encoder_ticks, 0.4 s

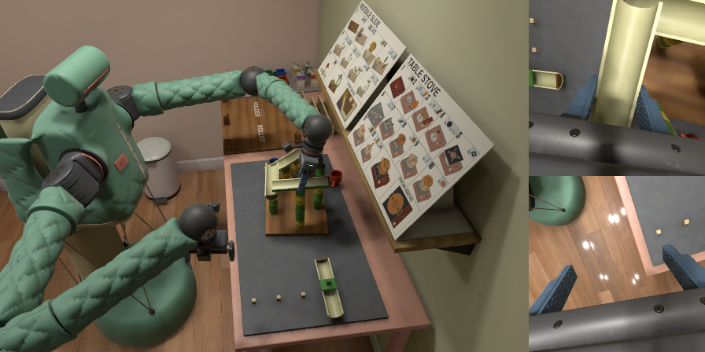R joints 116 86 -99 124 -66 94 129, 543 -450 274, -4 27 -96, 100 4 -3, 110. L joints 94 16 -84 81 -70 94 -112, 795 -121 247, -24 -18 -95, -3 98 -18, 46. Torso joints 507. Camera 769 -1113 1155, -7 75 -66, 100 6 -4
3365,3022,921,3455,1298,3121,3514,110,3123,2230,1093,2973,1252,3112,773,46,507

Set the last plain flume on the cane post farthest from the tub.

3365,3022,921,3456,1298,3121,3514,110,3121,2231,1095,2973,1256,3113,774,68,507
